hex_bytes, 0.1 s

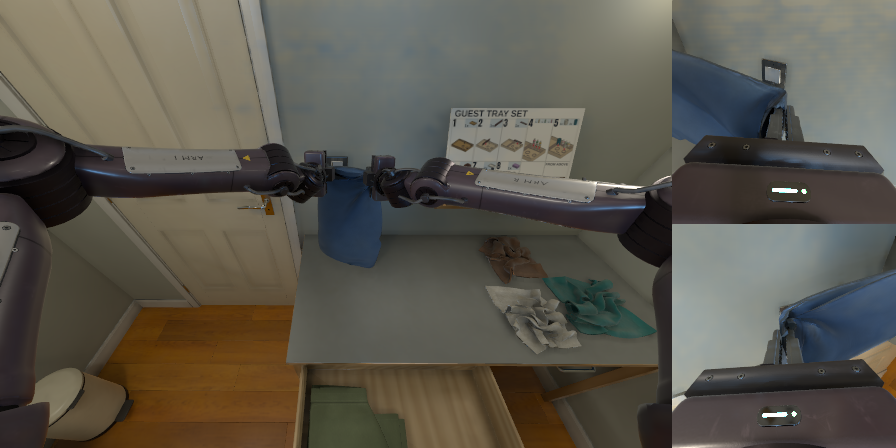R 102 345 593, -17 34 92, 0 94 -35, 6. L -34 331 593, 17 34 92, 0 -94 35, 4. Base. Head 0 43. Camera 1644, 0 69 73, 100 0 0

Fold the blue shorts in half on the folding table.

8097FB82880D8027F9EF980880282A800800800F32800800800800800
